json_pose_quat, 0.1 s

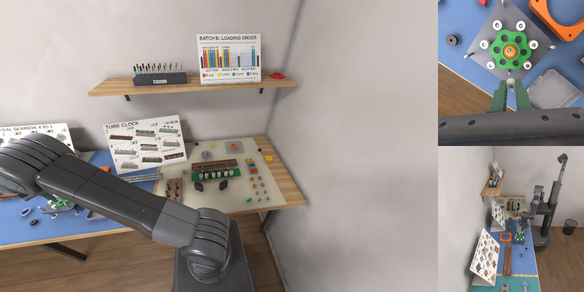R 346 641 127, 0 -1 -100, 69 -72 0, 13. Base. Head -9 41. Camera -86 -8 723, 74 -11 -66, -15 -99 0
{"arm": {"position": [0.346, 0.641, 0.127], "rotation": [0.002, 0.928, 0.373, -0.001], "gripper": 0.013}, "base": [0.000, 0.000, 0.000], "head": [-0.149, 0.722]}

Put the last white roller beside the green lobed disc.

{"arm": {"position": [0.347, 0.647, 0.110], "rotation": [0.003, 0.927, 0.374, -0.002], "gripper": 0.000}}
